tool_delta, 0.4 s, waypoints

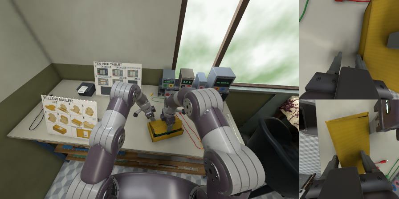R 111 683 430, 0 100 2, -25 -2 97, 70. L 25 740 524, 33 94 8, 23 1 -97, 44. Base. Camera 790, 0 72 69, 100 0 0

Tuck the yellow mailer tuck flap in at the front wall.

R501500505498499500499 L500501500500500500501 B500500500
